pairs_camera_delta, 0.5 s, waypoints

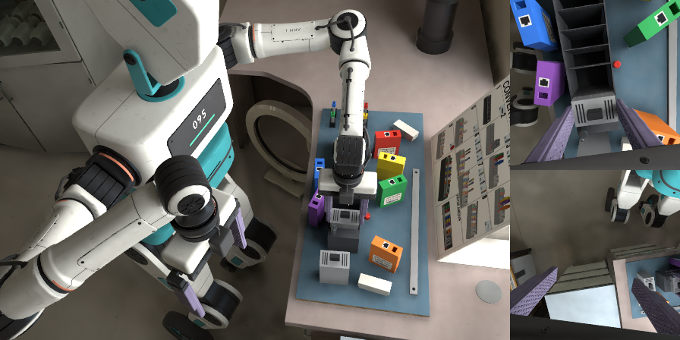R -62 177 798, 11 61 78, 48 -72 50, 128. L 228 118 1188, 11 61 78, 98 7 -20, 70. Base. Camera 1138, -11 -61 -78

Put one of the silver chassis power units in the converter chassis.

R: position x=+0 y=+0 z=+0 | L: rotation rx=-0.1 ry=-0.1 rz=+0.0 grip=+12 | base forward=+0 left=+0 turn_left=+0.0
